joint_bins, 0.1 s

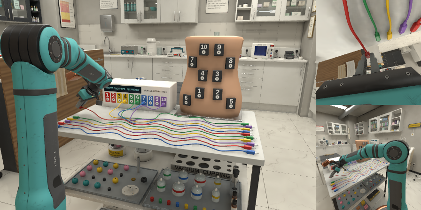R joints 11 2 110 50 60 -91, 726 26 62, 38 60 -71, -84 54 1, 12. Camera -531 -265 411, 96 -10 -27, -10 -100 0

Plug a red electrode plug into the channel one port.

126 125 129 123 116 144 0
